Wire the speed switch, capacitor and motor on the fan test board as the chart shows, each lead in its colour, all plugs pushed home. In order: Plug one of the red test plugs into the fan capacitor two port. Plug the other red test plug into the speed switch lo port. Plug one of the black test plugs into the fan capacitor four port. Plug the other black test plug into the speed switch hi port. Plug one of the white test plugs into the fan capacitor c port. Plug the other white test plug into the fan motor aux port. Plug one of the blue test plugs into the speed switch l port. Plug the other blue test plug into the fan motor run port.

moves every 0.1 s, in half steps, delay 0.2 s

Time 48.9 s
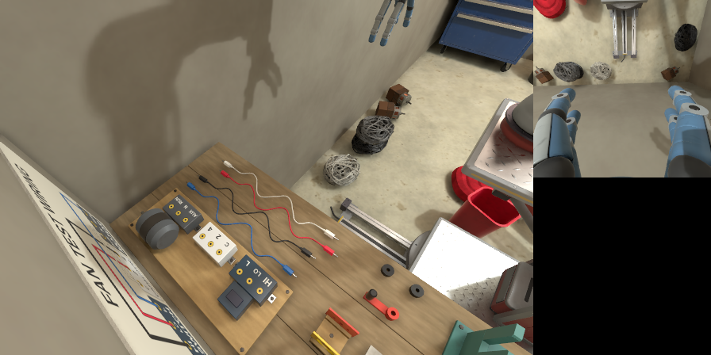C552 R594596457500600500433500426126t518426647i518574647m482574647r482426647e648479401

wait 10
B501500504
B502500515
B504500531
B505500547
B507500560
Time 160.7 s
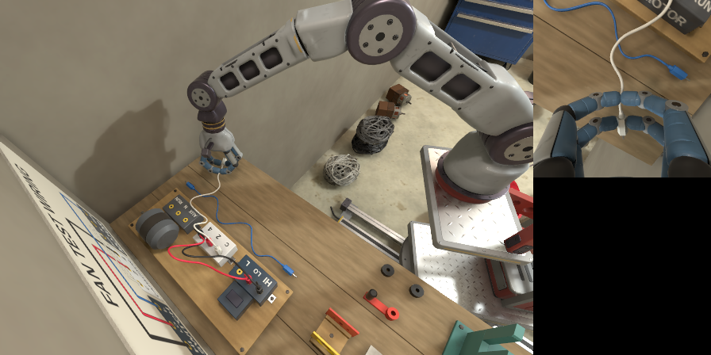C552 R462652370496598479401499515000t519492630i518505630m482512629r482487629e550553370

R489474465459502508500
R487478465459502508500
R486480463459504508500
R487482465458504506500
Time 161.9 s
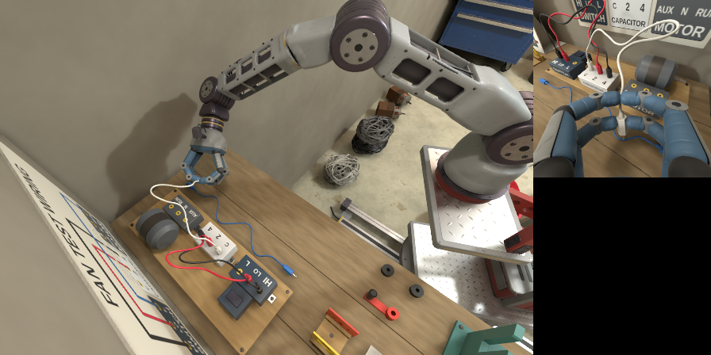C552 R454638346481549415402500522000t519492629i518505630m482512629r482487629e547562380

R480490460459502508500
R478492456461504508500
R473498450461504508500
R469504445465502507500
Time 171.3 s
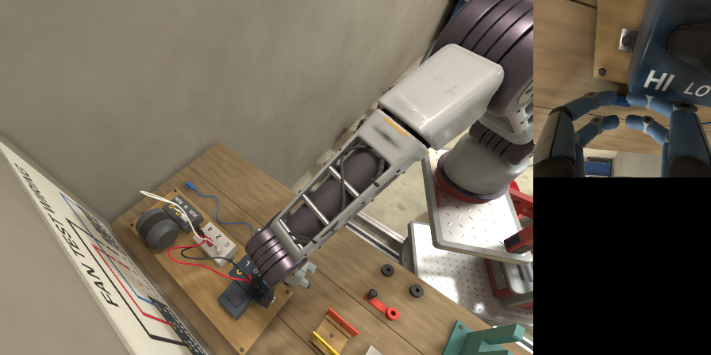C552 R510661298511597522411500545010t519487631i518513630m482511631r482489631e568540319

R515502531t500504500i500495501m500496500r500504500
R517500534t500504500m500497500
R517500533t500500499i500499500m500498499r500502499
R510498521t500502498i500496497m500494497r500506497
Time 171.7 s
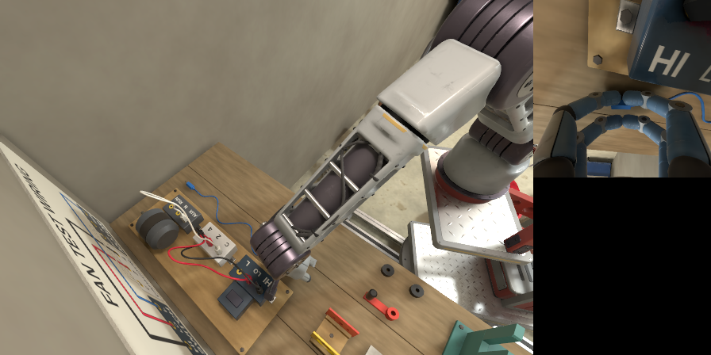C552 R512663303511597522411500545000t519492631i518508630m482507631r482493631e568539321

R503494508t500503497i500495496m500493496r500507496
R500484498t500500499i500499498m500498497r500502497
R498474496500502500500t500492501i500508500m500507499r500493499
R498470498492506505500t500488501i500513501m500513500r500487500
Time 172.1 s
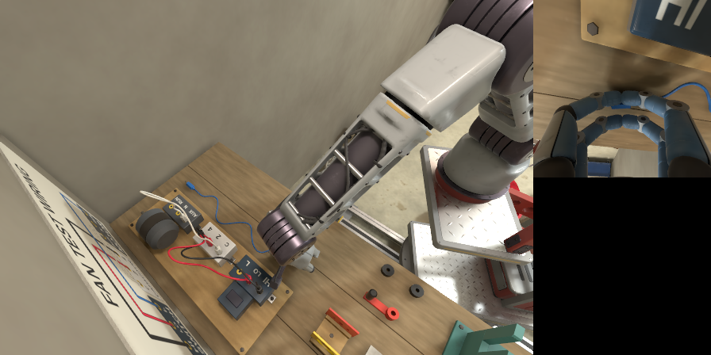C552 R514662307510597521411500545000t519493630i518506630m482506631r482494631e570536323

R496476504487512511500t500489501i500512501
R491480511481514516500
R485484513482516518500m500504500
R486486517483514516500
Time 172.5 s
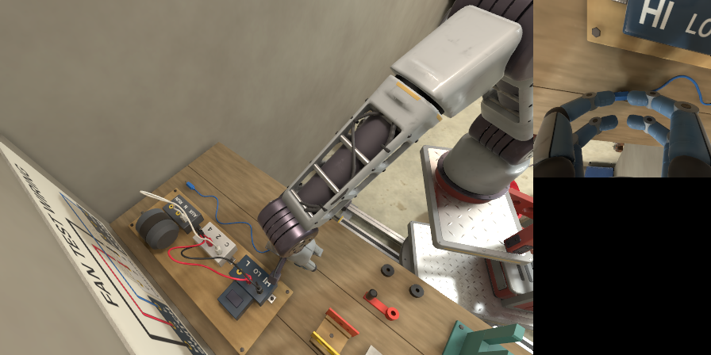C552 R514657307508598517412499548018t519483631i518516630m482516631r482484631e573532326

R487490513485518513500
R491494509489546509500
R496496502495576507500
R500500500498592504500
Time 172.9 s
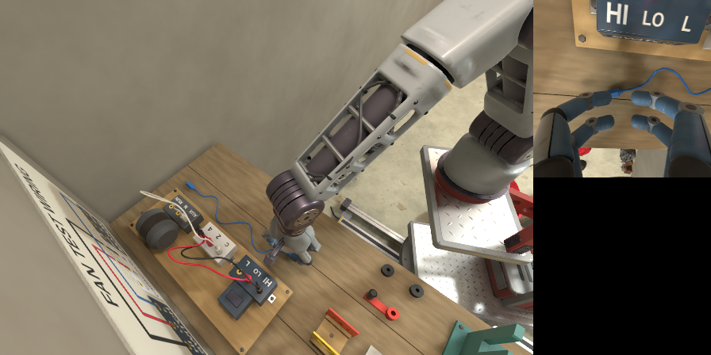C552 R511654309498600505419496558023t519480631i518519630m482520631r482481631e576527332

R500502500498596502500
R500502500496596502500
R500500500496596502500
R500498500498596504500
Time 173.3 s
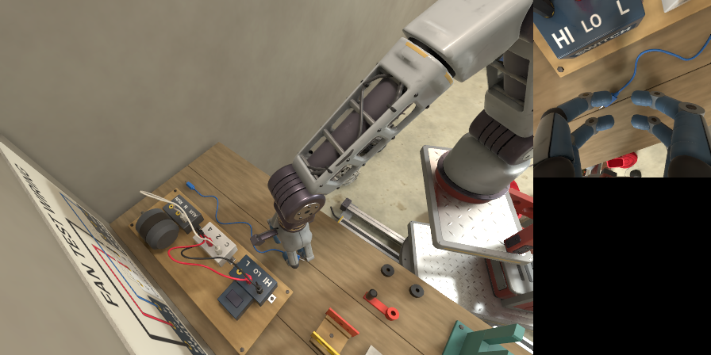C552 R510654310497600503464496593023t519480631i518519630m482520631r482481631e576527333

R500500500498596502500
R500500500498596502500
R500500500498592502500
R500502500498560502500
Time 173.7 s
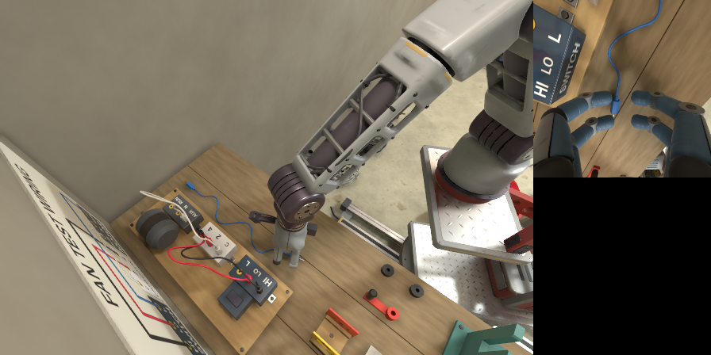C552 R510654309497600503530498595023t519480631i518519630m482520631r482481631e576527333

hold
R500502500500504500500
hold
hold
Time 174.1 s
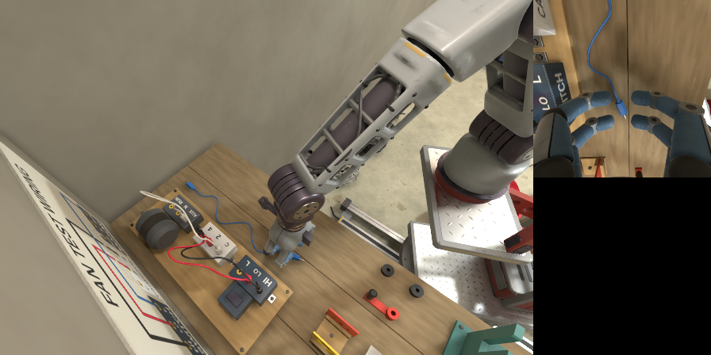C552 R510654310497600502567500574023t519480631i518519630m482520631r482481631e576527333

R498508498500486500500
R495516494500472500500
R493522493500464500500
R493522493500464500500
